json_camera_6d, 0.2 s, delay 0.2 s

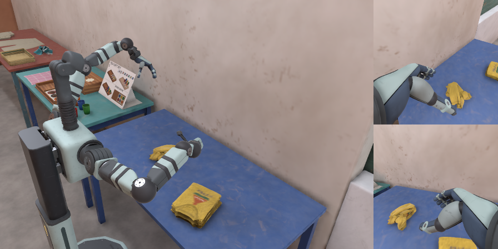R 8 98 1458, -50 21 84, 78 -32 54, 60, tips 13 3 105, 18 76 106, 3 75 105, -10 76 102. L -222 -269 1701, 9 100 0, -86 7 -51, 81, tips 13 10 103, 18 -89 104, 3 -90 105, -11 -90 102. Base. Camera 1151, 2 -86 -51
{"right": {"position": [0.008, 0.098, 1.458], "rotation": [-0.385, -0.923, 0.003, 0.776, -0.322, 0.543], "gripper": 0.060, "thumb": [0.013, 0.003, 0.105], "index": [0.018, 0.076, 0.106], "middle": [0.003, 0.075, 0.105], "ring": [-0.010, 0.076, 0.102]}, "left": {"position": [-0.222, -0.269, 1.701], "rotation": [0.507, -0.043, -0.861, -0.857, 0.074, -0.509], "gripper": 0.081, "thumb": [0.013, 0.010, 0.103], "index": [0.018, -0.089, 0.104], "middle": [0.003, -0.090, 0.105], "ring": [-0.011, -0.090, 0.102]}, "base": [0.000, 0.000, 0.000]}

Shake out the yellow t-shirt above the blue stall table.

{"right": {"position": [0.008, 0.098, 1.458], "rotation": [-0.385, -0.923, 0.003, 0.776, -0.322, 0.543], "gripper": 0.060, "thumb": [0.013, 0.003, 0.105], "index": [0.018, 0.076, 0.106], "middle": [0.003, 0.075, 0.105], "ring": [-0.010, 0.077, 0.102]}, "left": {"position": [-0.098, -0.095, 1.717], "rotation": [0.560, -0.371, -0.741, -0.804, -0.029, -0.594], "gripper": 0.081, "thumb": [0.013, 0.010, 0.103], "index": [0.018, -0.089, 0.104], "middle": [0.003, -0.089, 0.105], "ring": [-0.011, -0.090, 0.102]}, "base": [0.000, 0.000, 0.000]}
